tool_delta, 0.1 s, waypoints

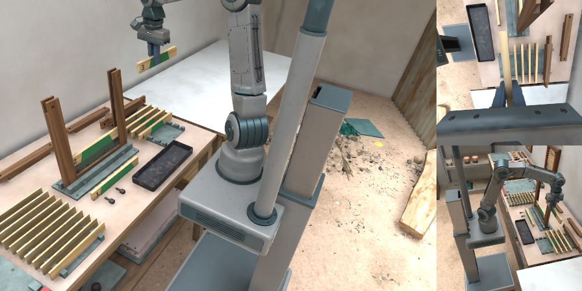R -194 463 1115, 0 100 -1, -89 0 46, 11. Base. Camera 827, 6 60 80, 99 -10 0

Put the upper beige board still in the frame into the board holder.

R477494626500499501489 B500500500
